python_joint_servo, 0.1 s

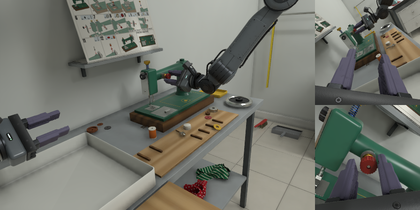R joints -37 8 -17 79 27 47 153, 271 -229 197, 100 1 0, 1 -73 68, 34. L joints 2 51 -85 50 62 93 -156, 153 328 225, 1 -100 0, -72 -1 -69, 38. Torso joints 690. Base. Camera -373 507 449, 66 -66 -36, -73 -68 -7
right.servo_j([-0.649, 0.142, -0.304, 1.377, 0.468, 0.816, 2.665])
right.gripper.move(0.034)
left.servo_j([0.034, 0.894, -1.477, 0.867, 1.079, 1.627, -2.718])
left.gripper.move(0.038)
torso.move(0.690)
base.move(0.000, 0.000, 0.000)

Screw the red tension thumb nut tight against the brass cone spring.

right.servo_j([-0.624, 0.178, -0.382, 1.354, 0.591, 0.802, 2.316])
